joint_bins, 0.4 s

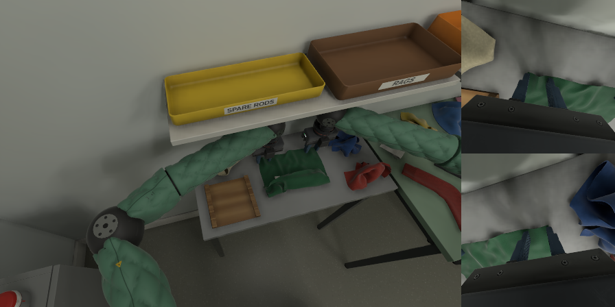R joints 82 42 -81 99 84 -94 56, 813 -187 13, 1 0 -100, 0 -100 0, 34. L joints 90 27 -92 94 89 -89 67, 810 14 13, 0 1 -100, 0 -100 -1, 34. Torso joints 454. Base. Camera 417 211 748, 52 -9 -85, -21 -98 -3

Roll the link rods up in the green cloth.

128 128 128 128 128 128 128 71 128 128 128 127 128 128 128 70 128 128 128 128
